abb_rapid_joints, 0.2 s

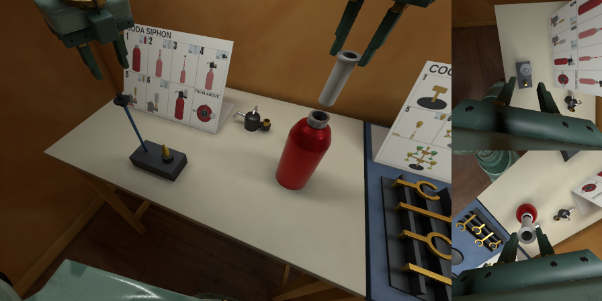R joints 136 19 -111 78 -87 112 -132, 490 -98 1256, 0 4 -100, 53 85 3, 36. L joints 136 56 -109 112 144 -126 157, 438 323 1205, 16 24 -96, 88 -48 2, 44. Torso joints 364. Base. Camera 131 20 1396, 62 15 -77, 24 -97 0
T_ROB_R: MoveAbsJ [135.5,19.4,-111.1,77.6,-87.4,111.5,-132.1], vmax, fine, tool0;
T_ROB_R: g_MoveTo 36.4;
T_ROB_L: MoveAbsJ [135.9,56.1,-109.4,111.7,144.2,-126.2,156.8], vmax, fine, tool0;
T_ROB_L: g_MoveTo 44.2;
Set_torso [364.5];
Set_base [0.0,0.0,0.0];

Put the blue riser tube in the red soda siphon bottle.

T_ROB_R: MoveAbsJ [134.8,18.3,-112.0,77.9,-88.5,111.1,-132.9], vmax, fine, tool0;
T_ROB_R: g_MoveTo 23.1;
T_ROB_L: MoveAbsJ [132.7,57.1,-110.3,113.6,138.2,-125.6,155.6], vmax, fine, tool0;
Set_base [0.0,0.1,0.0];
